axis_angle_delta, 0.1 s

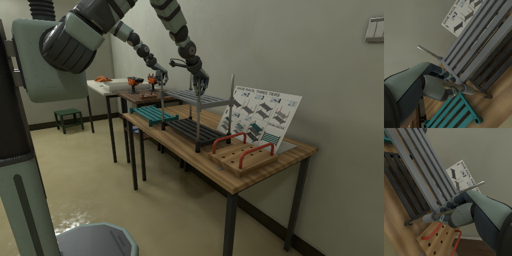R 563 -164 986, -2 -1 -100, 98 17 -2, 5, tips 12 26 105, 19 43 105, 6 44 105, -8 36 47. L 598 203 986, 0 0 -100, -98 18 0, 13, tips 12 -24 104, 21 -48 106, 4 -50 105, -9 -36 47. Base. Camera -52 -865 1147, 60 73 -33, 77 -63 1

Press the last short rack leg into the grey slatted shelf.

right position: 0.0 -0.1 0.2; rotation: 0.71 -0.69 -0.12 0.7; gripper: 0.0; thumb: 0.2 1.5 -0.5; index: -0.1 -0.6 -0.2; middle: 0.0 -0.4 -0.2; ring: 0.0 0.0 0.0
left position: -0.1 0.1 -0.1; rotation: -0.90 0.24 0.36 0.1; gripper: 3.2; thumb: 0.0 0.8 0.0; index: -0.1 -1.2 -0.1; middle: 0.1 -1.0 0.0; ring: 0.0 0.1 0.4
base: 0.0 0.0 0.0
